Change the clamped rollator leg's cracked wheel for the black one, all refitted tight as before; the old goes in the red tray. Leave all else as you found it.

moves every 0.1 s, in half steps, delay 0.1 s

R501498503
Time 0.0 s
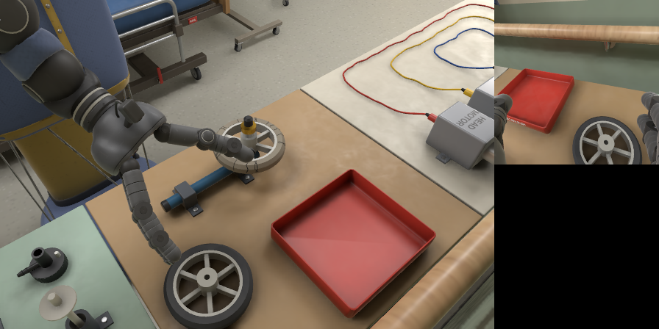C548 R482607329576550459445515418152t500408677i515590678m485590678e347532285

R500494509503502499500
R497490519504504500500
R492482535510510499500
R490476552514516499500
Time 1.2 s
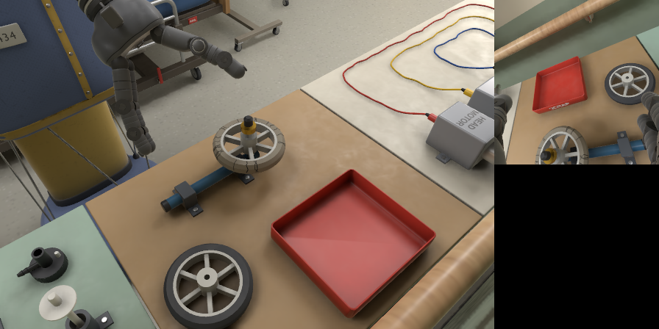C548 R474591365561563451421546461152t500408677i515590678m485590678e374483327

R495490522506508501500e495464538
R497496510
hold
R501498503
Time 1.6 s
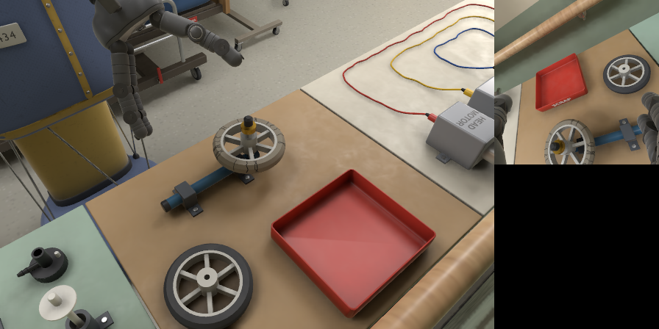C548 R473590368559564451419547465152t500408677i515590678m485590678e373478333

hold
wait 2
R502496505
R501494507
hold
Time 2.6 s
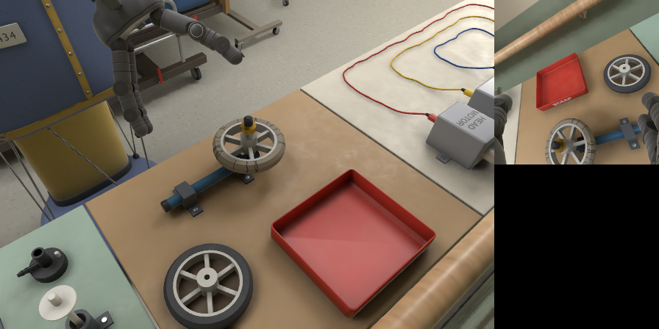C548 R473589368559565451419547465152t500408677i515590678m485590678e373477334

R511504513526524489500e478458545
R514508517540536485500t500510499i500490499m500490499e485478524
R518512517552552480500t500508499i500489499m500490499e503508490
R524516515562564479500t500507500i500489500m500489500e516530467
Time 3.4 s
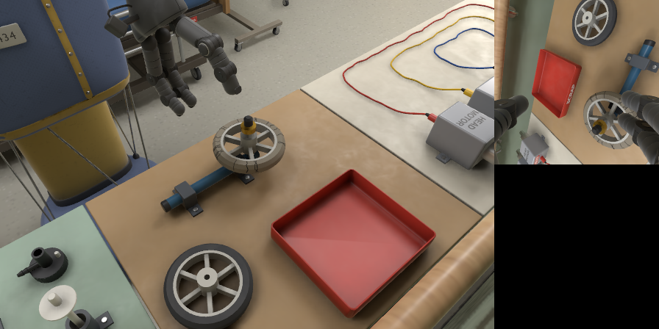C548 R480596374544582463444557560107t500431677i515560678m485560678e377479335

R525516521553582486500t500509500i500488500m500488500e535542474
R525518521550584488500t500509500i500488500m500488500e534536480
R525518521548586492500t500509500i500488500m500488500e528514504
R526518523544586494500t500510500i500488500m500488500e529516505
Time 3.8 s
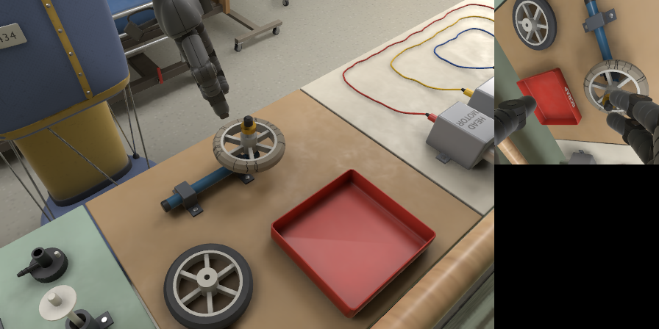C548 R485600378532591473498529596082t500441677i515546678m485546678e384484333

R525516521540588497500t500510500i500488500m500488500e539534492
R525518521538590501500t500511500i500489500m500489500e546552479
R526520519535592503500t500512500i500495500m500495500e541534495
R526520519531594506500t500512500i500496500m500496500e538522509
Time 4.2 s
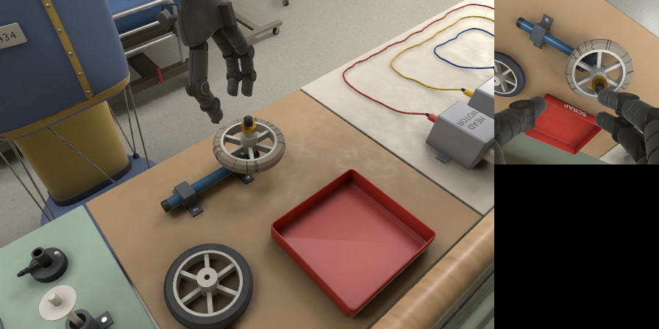C548 R490604382519597484558502581056t500454677i515532678m485532678e392491332

R525516521526596507500t500512500e543530505
R524518522525594509500t500504499i500495499m500495499e542532502
R523516517521580512500t500517495i500485496m500485496e534520509
R517512514516564513500t500505499i500497499m500497499e530522507
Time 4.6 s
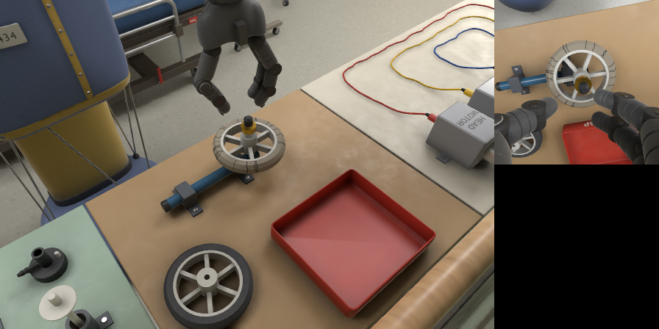C548 R495609386505600495596496526040t500466676i515528677m485528677e400495334

R512508511510544508500t500517495i500491497m500490497e523526499
R508504507504528502500t500495502i500508502m500508502e515520494
R503500504500514500500
hold
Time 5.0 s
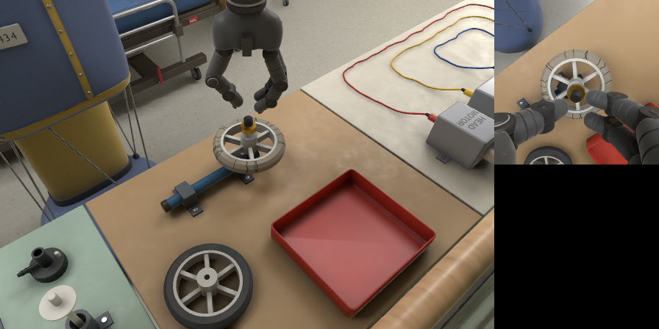C548 R497610388500600500600500497026t500475674i515524676m485524676e403499334

hold
Rt500499501
hold
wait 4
R499512502500504500500
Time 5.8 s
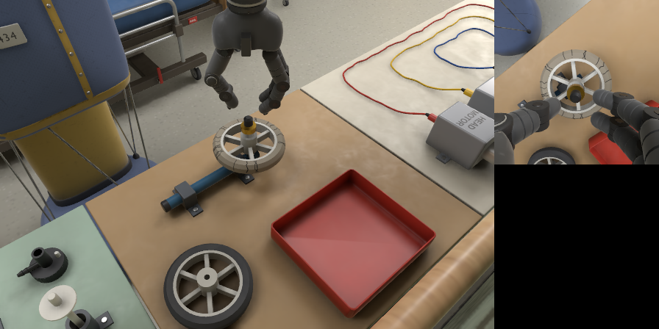C548 R497610388500600500600500496037t500469677i515529678m485529678e403499334

R497526501500508500500
R496540500500512500500
R496544500498512499500
R497542501498508499500
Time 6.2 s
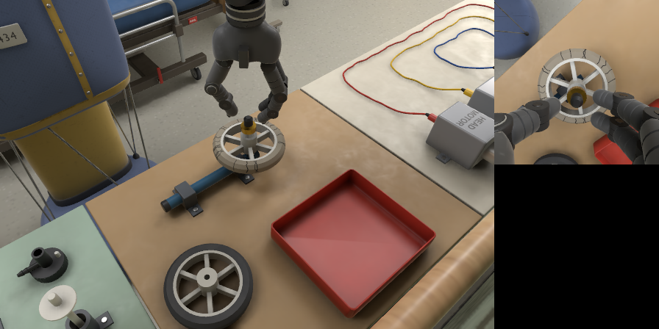C548 R496618387500600500599500489037t500469677i515529678m485529678e405504331

R499534502500506500500e513520493
R501528503
R500524504
hold
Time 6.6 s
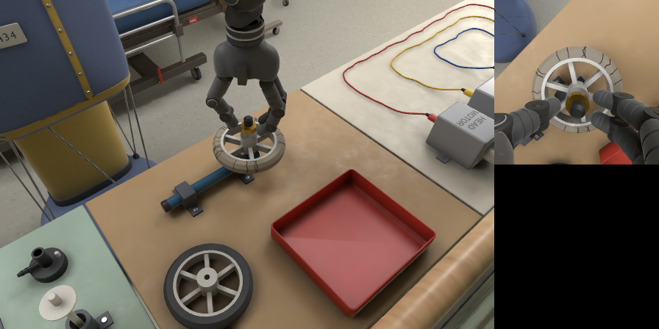C548 R496625387500600500599500486037t500469677i515529678m485529678e407508329

R499502502
hold
Rt500509500i500493501m500493501
R501498503t500504499i500498500m500498500
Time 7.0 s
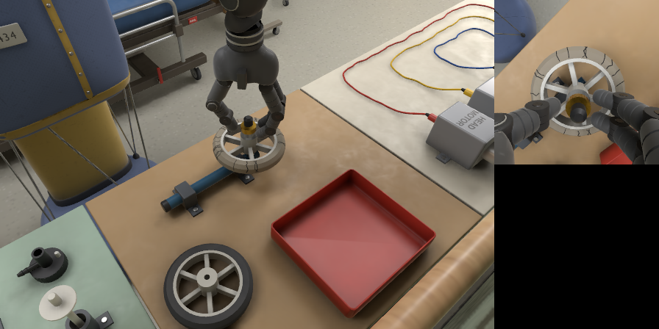C548 R496625387500600500599500486034t500471677i515528678m485528678e407508329

Rt500518494i500487496m500487496
Rt500505500i500495500m500495500
Rt500497501
Rt500506498i500496499m500497499
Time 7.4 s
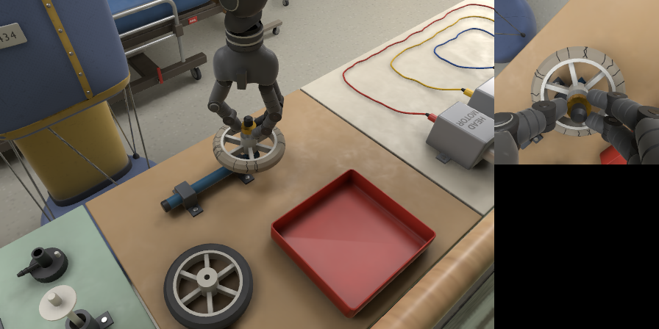C548 R496625387500600500599500486022t500477676i515522678m485521678e407508329

Rt500524489i500483493m500484493
Rt500535481i500475488m500475488
Rt500535481i500474488m500476489
Rt500537478i500472486m500474488
hold
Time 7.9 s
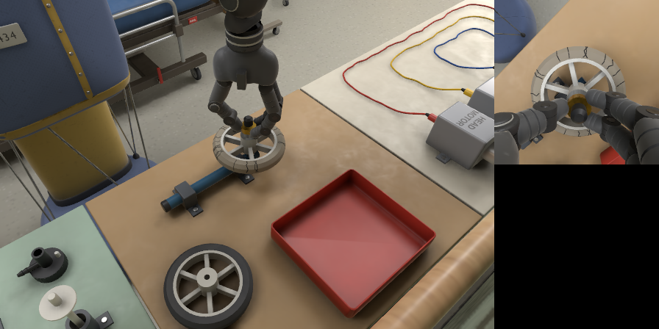C548 R496626387500600500599500486016t500480674i515519676m485518676e407508329

Ri500471486
Rt500536479
R503496504500488500500
R504496502500470500500
R502496501500444500500
R502496501500418500500e496472523
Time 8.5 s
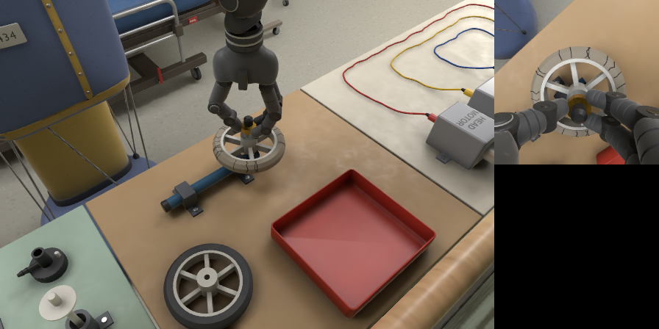C548 R496626387500600501600500500017t500480674i515519676m485518676e407507330

R502496501498400499500
R503496504498394499500
R503496504500396500500e498468529
R501496503500396500500
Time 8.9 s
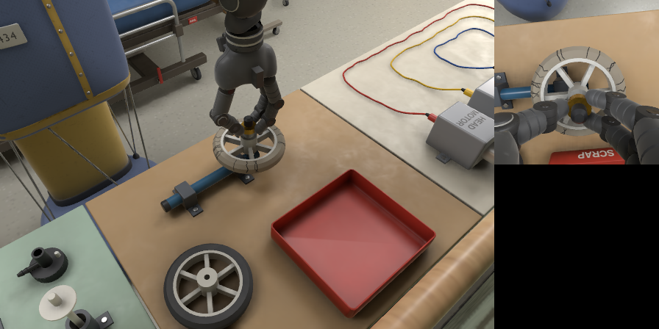C548 R496626387500600500577500564016t500480674i515519676m485518676e406500335

R500496504500396500500e495464534
R500494504500396500500
R500494504500396500500e498466538
R500496504500394500500m500475489
